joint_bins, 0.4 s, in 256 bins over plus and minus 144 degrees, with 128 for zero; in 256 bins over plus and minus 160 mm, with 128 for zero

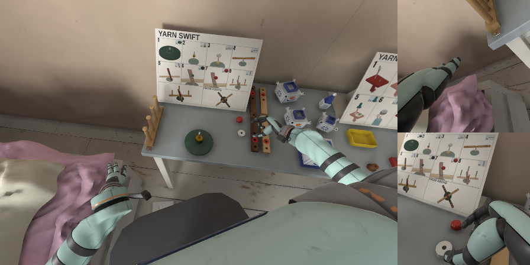R joints -19 44 0 102 85 -25 16, 374 -369 66, 31 60 -74, 93 -36 10, 28, tips 13 11 105, 13 68 105, 5 36 62. L joints 2 27 -46 125 16 -110 93, 317 164 53, -2 14 -99, -99 -17 0, 24, tips 47 -87 63, 23 -120 82, 4 -127 88. Torso joints 280. Base. Camera 110 -17 671, 46 -19 -87, -33 -94 4

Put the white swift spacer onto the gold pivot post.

130 122 128 126 115 127 139 90 128 128 128 128 128 128 128 128 128 128 128 128 128 128 128 128 75 128 128 128 128 128 128 128 128 128 128 128 128 128
